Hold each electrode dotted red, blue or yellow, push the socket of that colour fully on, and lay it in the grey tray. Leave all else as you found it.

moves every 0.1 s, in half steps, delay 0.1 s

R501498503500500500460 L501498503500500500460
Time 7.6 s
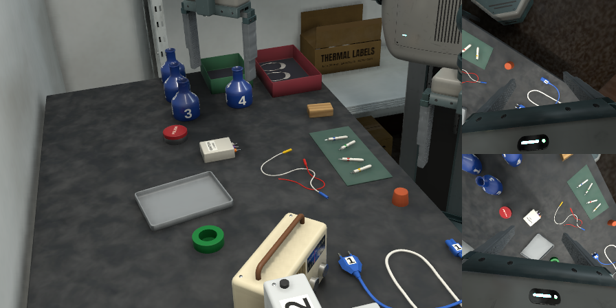C531 R487617524500600500580500440128e488562609 L587640451500600500580500441128e669584470

R504506502500496500460 L499498506500506500460
R505516502500490500460 L498500510500516500460
R513542501500474500460 L493504521500538500460
R522570501500458500460 L486506531500562500460
R529598500500444500463 L480510544500584500476
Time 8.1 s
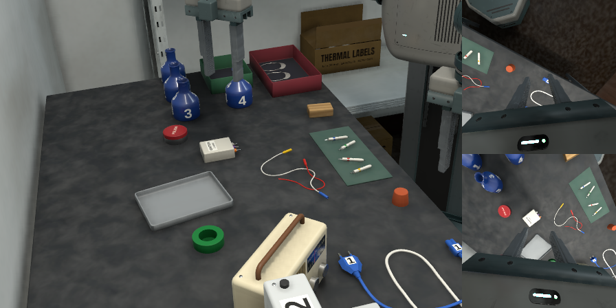C531 R488620525500600500585500447049e487563609 L586640453500600500573500431033e669584470

R532614502500434500500 L478510549500598500500e480510500
R535622501498430499500 L476512553500604500500e478508501
R537620501498430499500 L477512555500606500500
R532602502498440499500e487556490 L477512555500606500500
R523578502500454500500e493538490 L475512555500606500500
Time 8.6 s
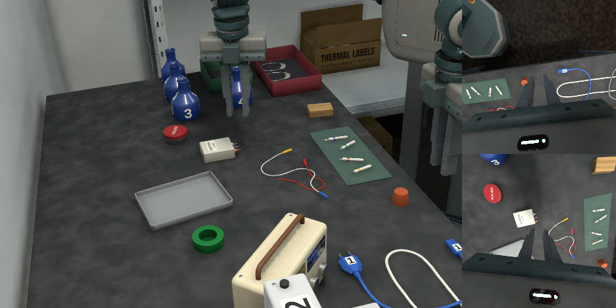C531 R494643524500600500599500489022e483575609 L581643463500600500514500401024e666586469

R514548502500470500500 L476512553502606501500
L476512553502606501500
L477512555502606501500
L477512555500608500500e468514503
L477512555500608500500e465512504
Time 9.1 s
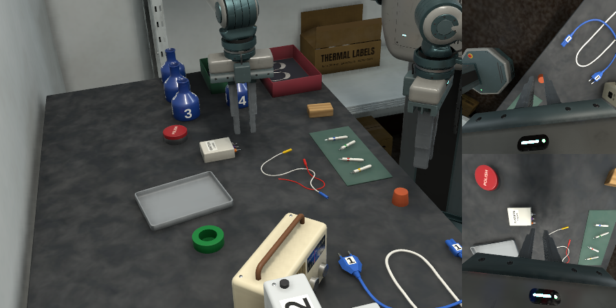C531 R496652524500600500600500506022e482579608 L576645473500600500444500417024e661589470

R502498501 L475512555499608502500e470510504
L476512553500606500500
L476512553500606500500
L477512555500606500500
L477512555502606501500
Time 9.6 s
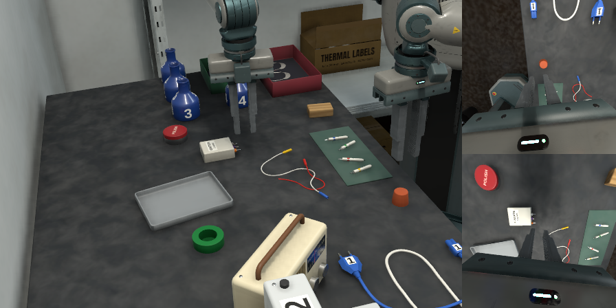C531 R497652524500600500600500506022e482579608 L571648483501600500403501477024e655591470

L478512554502606501500e466514507
L476512553502606501500
L476514553500608500500
L475514555499608502500
L478512554499608502500
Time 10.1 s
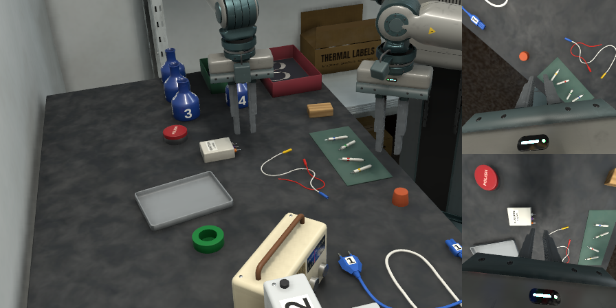C531 R496652524500600500600500506022e482579608 L566651494501600500413500549024e648594472

L478512554502606501500e462512511
L478512554500606500500
L478514554500606500500
L476512553500606500500
L477512551500602500500
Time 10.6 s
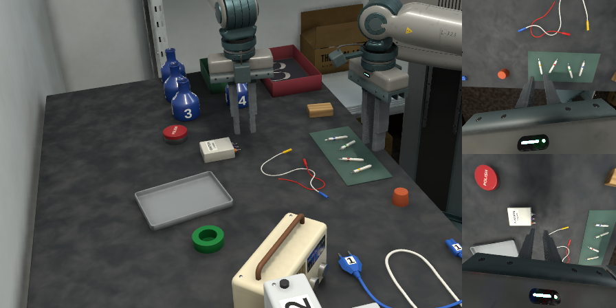C531 R496652524500600500600500506022e482579608 L561654504500600500468500595024e640596474

L480510544502588501500
L486506535502570501500
L492504523502544501500
L499502513500524500500
hold
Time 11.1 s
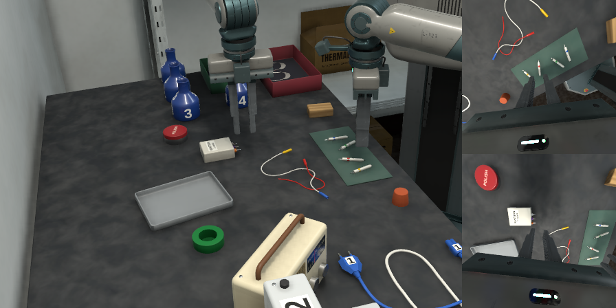C531 R496652524500600500600500506022e482579608 L557656511500600500519500598024e634599476

L501498503
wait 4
R504496502 L504498502
L505496502
hold
R504496502
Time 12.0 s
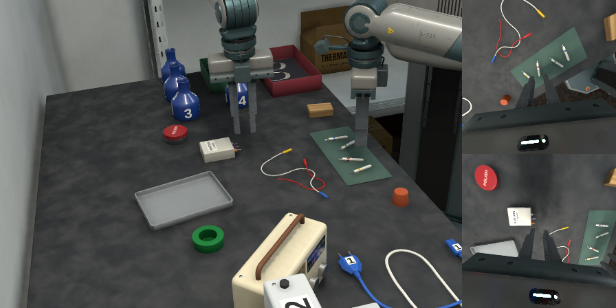C531 R497652524500600500600500506022e482579608 L557656512501600500522500598024e633599476

hold
hold
L500506500
L497514501
L495530502e495514502
L492544503499500502500
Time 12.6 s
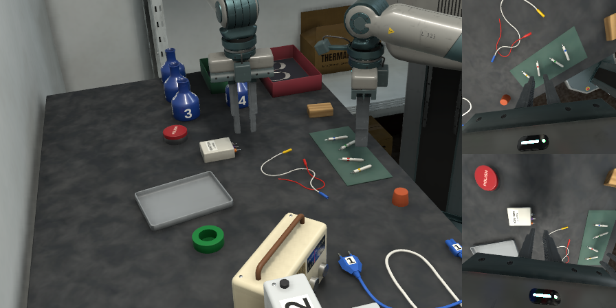C531 R497651525500600500600500506022e482579608 L557657512501600500522500598024e633600476

L490550502
L490550502
L493542501
L497534501
L500524500
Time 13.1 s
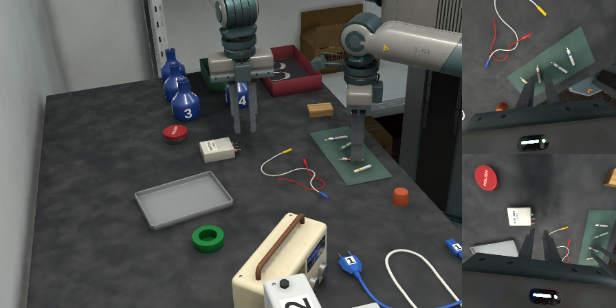C531 R497651525500600500600500506022e482580608 L555666512500600500522500598024e632604477

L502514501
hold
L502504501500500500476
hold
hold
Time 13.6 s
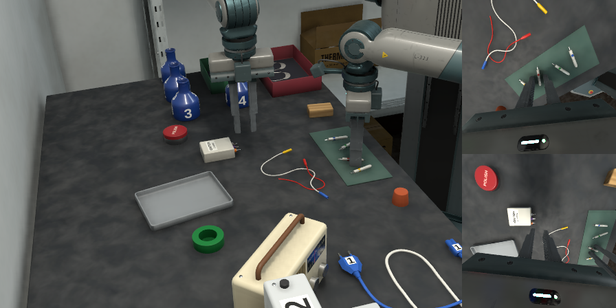C531 R497651525500600500600500506022e482580608 L555669512500600500522500598022e632606477

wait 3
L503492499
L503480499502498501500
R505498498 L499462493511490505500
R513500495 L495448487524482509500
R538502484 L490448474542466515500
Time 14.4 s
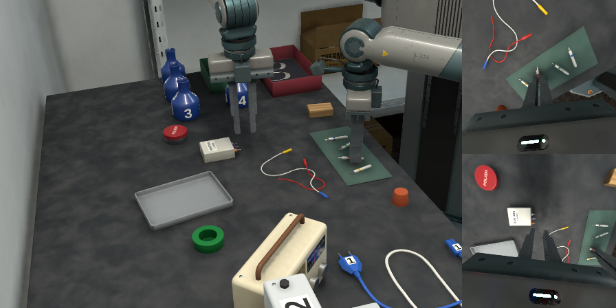C531 R497652524500600500600500506022e482580608 L555667512500600501521499598006e632605476

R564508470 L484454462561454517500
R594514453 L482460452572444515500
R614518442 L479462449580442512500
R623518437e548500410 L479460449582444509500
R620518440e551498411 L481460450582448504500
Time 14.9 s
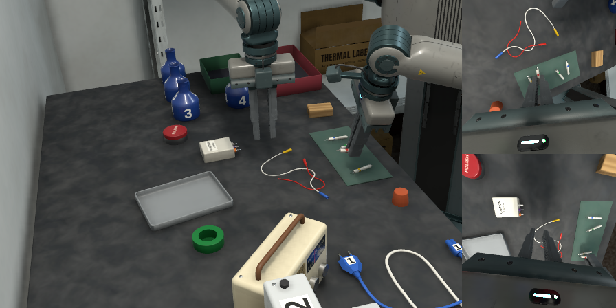C531 R509654518500600500600500506022e485580600 L551658505485592537493462592006e645613472

R599514451 L484464458567460502500
R575510466 L488474468550472501500
R544506481 L492484483529484500500
R521502492498500499500
hold
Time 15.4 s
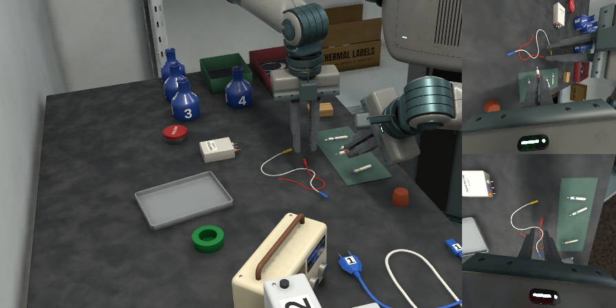C531 R528657509500600501600500506022e494580586 L548652497469568566473427563006e650623472

hold
L501498503
R501498503
L501498503500500500500
hold
R500498504 L500498504
hold
L498498504
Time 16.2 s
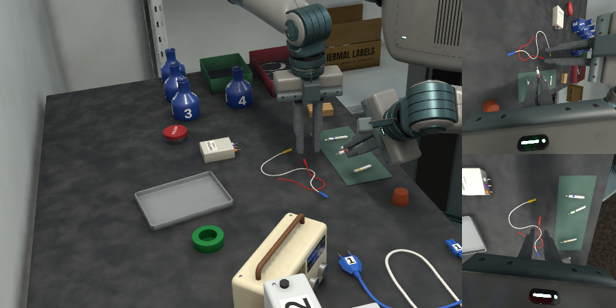C531 R529657508500600500600500506022e494580586 L548651497468567567472426561006e650623472

R499498502
hold
L501498503
hold
R501502503
R500508504
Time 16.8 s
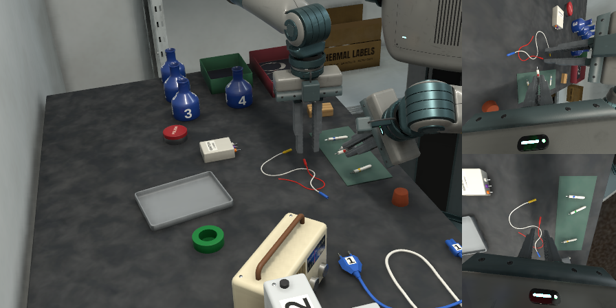C531 R528657509500600500600500506022e494580586 L548651497468567567472426561006e650623472

R500520509
R499534513
R500546515500502500500
R498550514
R499546513
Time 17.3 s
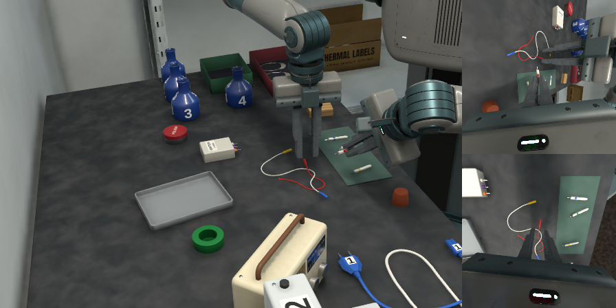C531 R528663510500600500600500506022e492583587 L548651497468567567472426561006e650624472

R498538508
R500528504
R503518503
R501510503
hold
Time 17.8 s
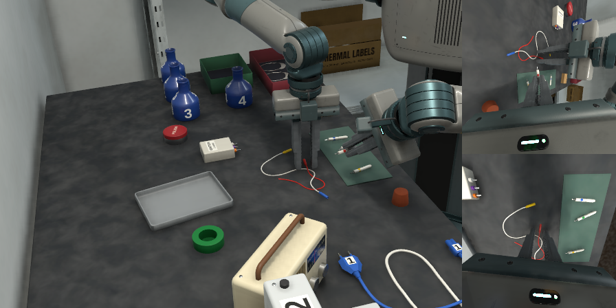C531 R528669511500600500600500505022e491586587 L548651497468567567472426561006e650623472

hold
R501508503500500500478
hold
hold
hold
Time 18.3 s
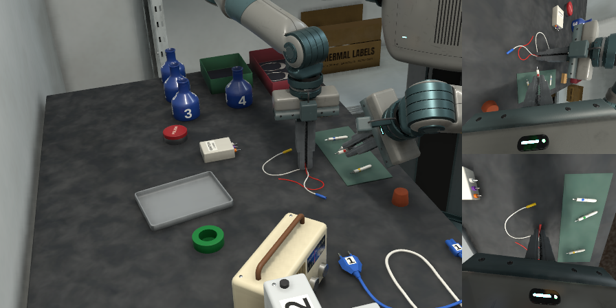C531 R527669511499600499600501505005e491586587 L548651497468567567472426561006e650624472

hold
hold
hold
hold
hold
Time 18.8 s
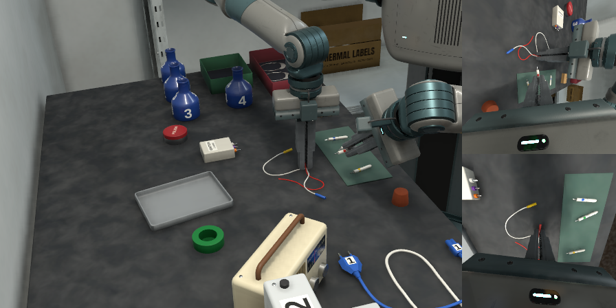C531 R527669511499600499600501505005e491586587 L548651497468567567472426561006e650624472

hold
hold
hold
hold
R505494504
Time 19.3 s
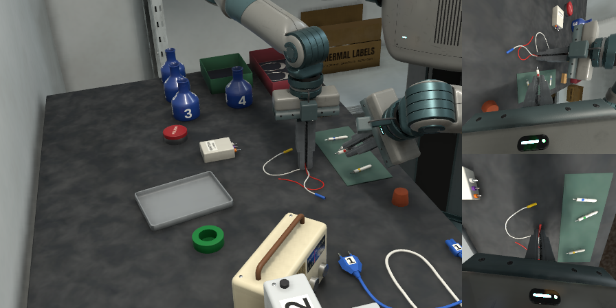C531 R527669511499600499600501505005e491586587 L548651497468567567472426561006e650624472

R505480504
R500466504498510495500
R492452507490522493500
R483452512480544486500e468484560 L497498512e495494502
R477458516474560479500e455490585 L492498523
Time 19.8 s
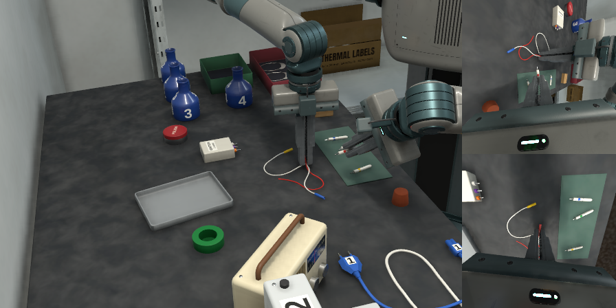C531 R527665511501600498600499501004e490585589 L548651497468567567472426561006e650624472

R472464518469574472500 L479498550
R469468519469578466500 L468498575
R469470521469580462500 L457498599
R467470520471580458500 L451498612e453510516
R467470520473580453500 L450498615502500501500e450506517
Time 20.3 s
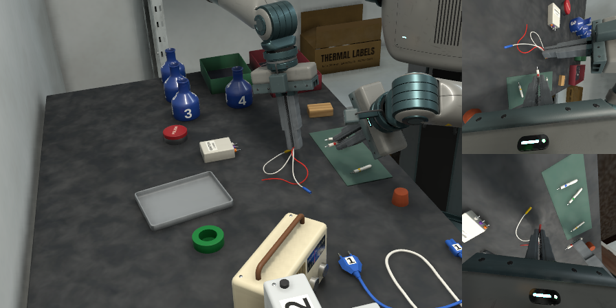C531 R522658514512596476588478457004e480585609 L543651507469567567472426561006e647624473

R469468519474576451500 L452498610
R476470520480566453500 L463498591
R486474520483554459500 L474496567
R502482519489536471500 L487498538
R517490516493522481500
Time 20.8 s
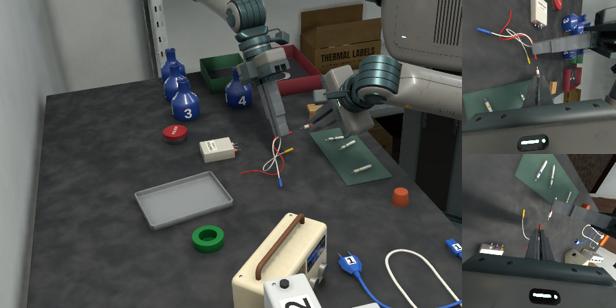C531 R516652519523584450542445428004e473592634 L534651527469567567472426561006e638625476

R521494512
R520496509
R513498506500500500500 L502498501
hold
hold
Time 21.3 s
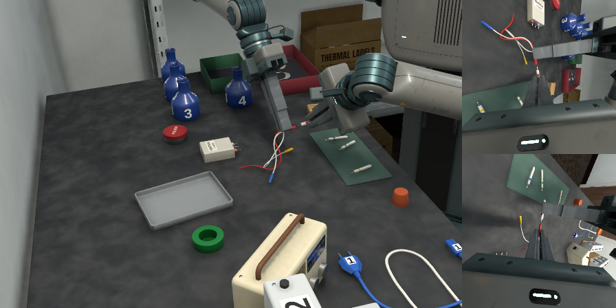C531 R518651521525581447534442426004e473593636 L533651529468567568472425560006e637625476

hold
hold
hold
R505498498 L504498500
L505498498
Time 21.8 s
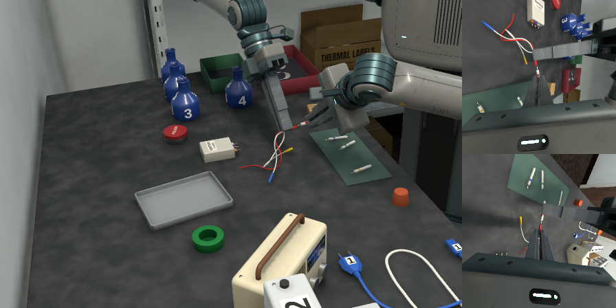C531 R519651521525581447535442426004e473592636 L533651529468567568472425560006e637625476

hold
hold
R503498499
hold
hold
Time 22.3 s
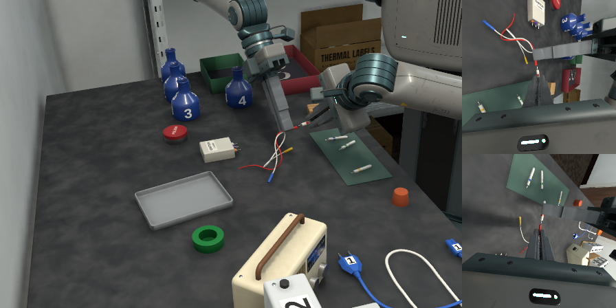C531 R519651520525581447535442427004e473592636 L533651528468567568472425560006e637625476

hold
hold
hold
hold
R504496502
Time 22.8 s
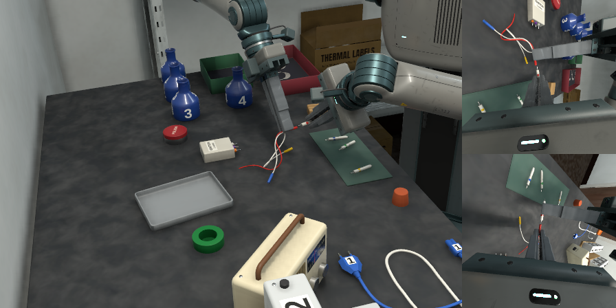C531 R519651520525581447535442427004e473592636 L533651528468567568472425560006e637625476

R504496502499500502500e502492496
R504494502498500504500
R504494502498498504500
R507494503
R511496505499498502500
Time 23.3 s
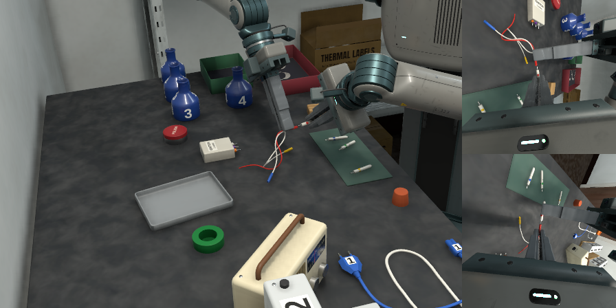C531 R519651521524581447536442427004e473591636 L533651528468567568472425560006e637625476

R515496507
R518496508
R522498510
R526498510
R526498510
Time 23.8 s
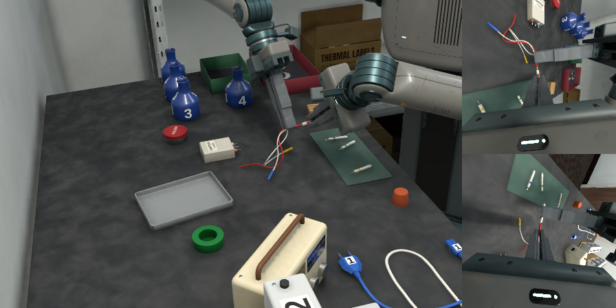C531 R521651522523581446537442427004e473591636 L534651529469567568472425560006e637625476

R526498510
R524498509
hold
hold
hold
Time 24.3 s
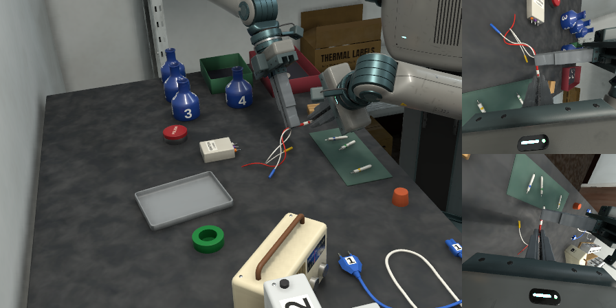C531 R523651523522581446537442427004e473590636 L534651529470567568472425561006e637625476

hold
R510498502
R504498500
R499498497
R495498496
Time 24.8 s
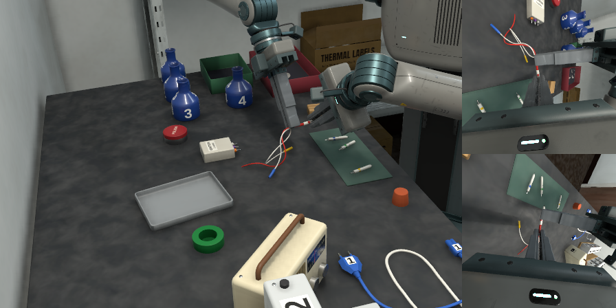C531 R523651523522581446537442427004e473591636 L534651529470567568472425561006e637625476

R495498496
hold
hold
hold
hold
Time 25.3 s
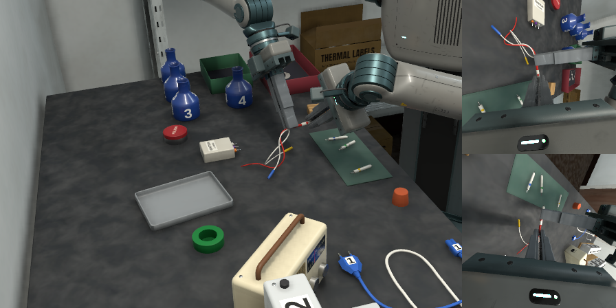C531 R522651522524581447537442428004e473591636 L533651528468567567472425560006e637625476

hold
R502498501499500502518
hold
hold
hold
hold
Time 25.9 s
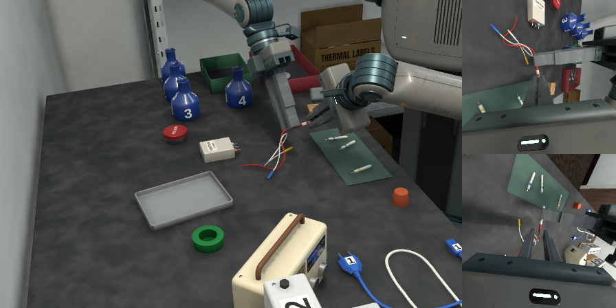C531 R521651522523581446537442428022e473591636 L533651528468567568472425560006e637625476

hold
hold
hold
hold
hold
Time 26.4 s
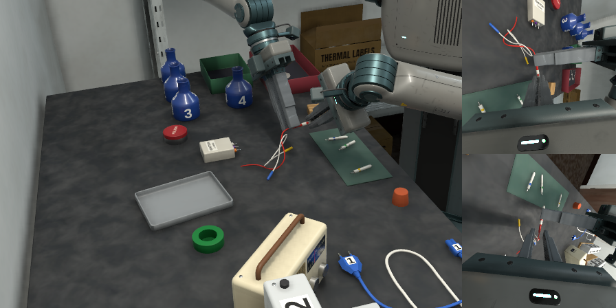C531 R521651522523581446537442428022e473591636 L533651528468567568472425560006e637625476

hold
hold
hold
hold
hold
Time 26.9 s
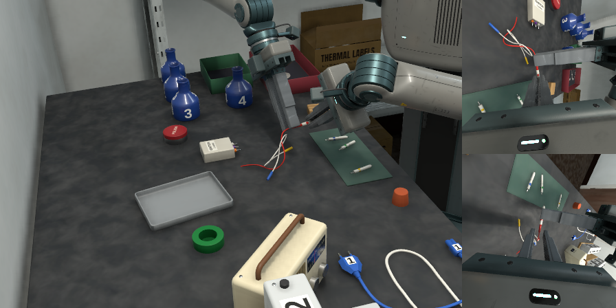C531 R521651522523581446537442428022e473591636 L533651528468567568472425560006e637625476

hold
hold
hold
hold
hold
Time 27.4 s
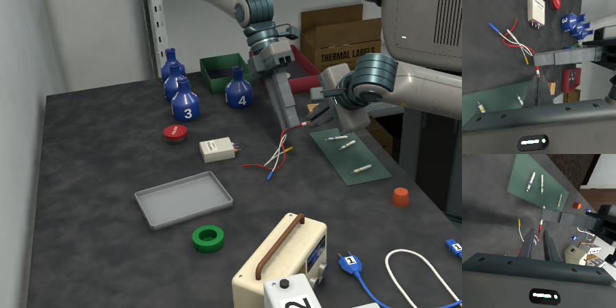C531 R521651522523581446537442428022e473591636 L533651528468567568472425560006e637625476

hold
R503500499500500500478
hold
hold
hold
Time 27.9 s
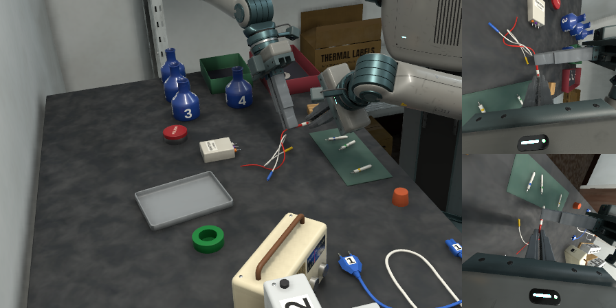C531 R521651522523581446537442428005e473591636 L533651528468567567472426560006e637625476

hold
hold
L502496501500500500518
hold
hold
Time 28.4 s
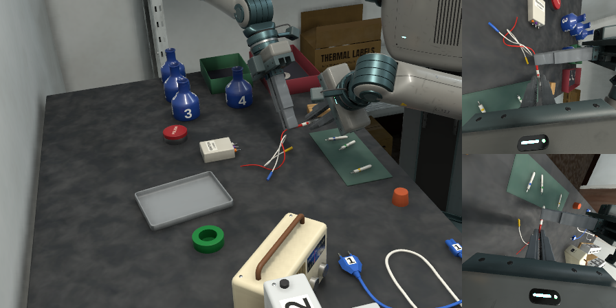C531 R521651522523581446537442428004e473591636 L533651528468567567472426560023e637625476

hold
hold
hold
R498496499
R489494495 L504498500
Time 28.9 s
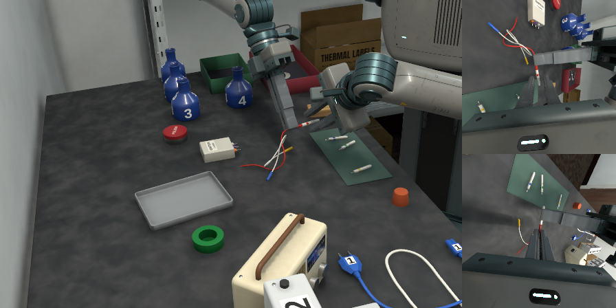C531 R522651522523581446537442428004e473591636 L533651528469567567472426560024e637625476

R475492488503506497500 L506496501
R461490484510514493500 L509494500
R458490485520530489500 L510494498
R459492492532550482500e510466458 L512492497
R470496499541568477500e514454449 L512492497
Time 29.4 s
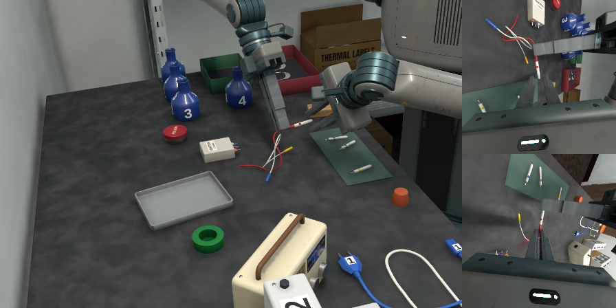C531 R516650519523583449530444423004e473591634 L534651528469567567472426560024e638625476

R473498505547580475500 L515490496
R476498509548586478500 L513490495
R475498511548590482500 L513490495
R477500512547592484500 L512490497
R478498510544594489500e531454428 L514490498
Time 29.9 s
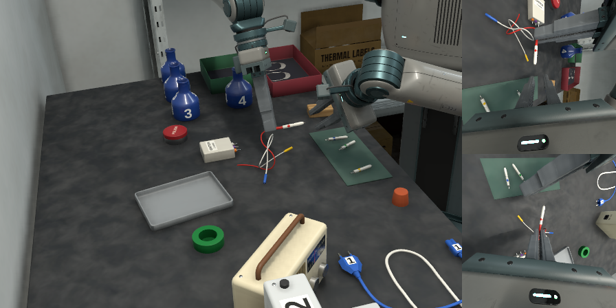C531 R509650520513594468471473408004e477580622 L536649527468567567472426560024e640624475

R477498512543596493500e534454425 L515494500496502500500
R477496512542598499500e538452427 L520498505486504498500
R474496508539592502500e537462429 L529506513469510495500
R469498501532582506500e536472431 L538514524450516490500
R457500489523564506500 L547522532432522485500
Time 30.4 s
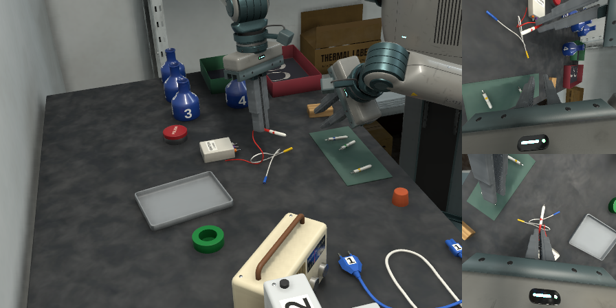C531 R505650522504599490423497437004e483573611 L539649527470571564472430566024e641621474

R441504475515542505500e521498459 L551526537421526480500e437388517
R430508466e516518450 L554526536419526476500e422384531
R422510458 L554522531421528475500e412388543
R431510460 L547518526431526477500
R447506467 L537510519447520480500
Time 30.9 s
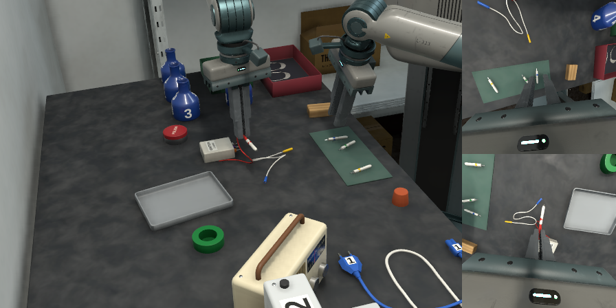C531 R493651517501600501407501462004e487572601 L549654534489596525479474594024e630601478

R466502478 L525506512465514486500
R483500488
R494498495499500502500 L507500503
hold
hold
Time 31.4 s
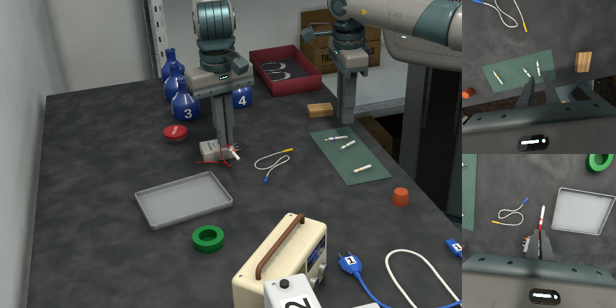C531 R486652512501600500407501462004e488575597 L553656537500600500488500599024e620592484

hold
hold
hold
hold
L501498503
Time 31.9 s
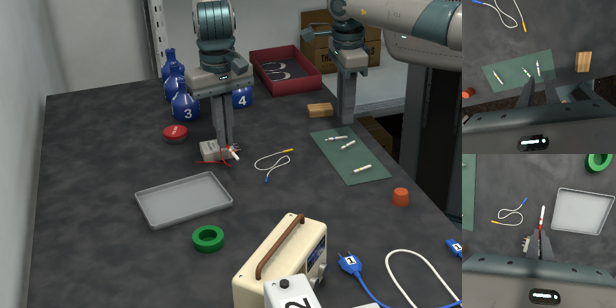C531 R486652512500600500407500462004e488575597 L553656537500600500488500599024e619592484

hold
hold
hold
hold
hold
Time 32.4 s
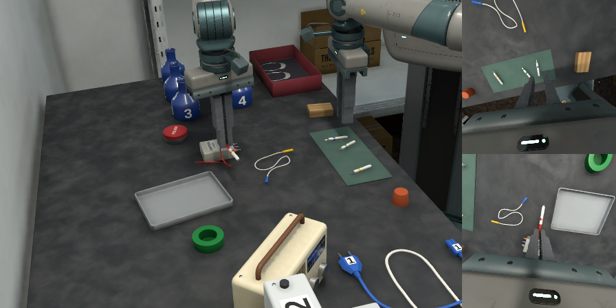C531 R486652512500600500407500462004e488575597 L553656537500600500488500599024e619592484

hold
hold
hold
hold
hold
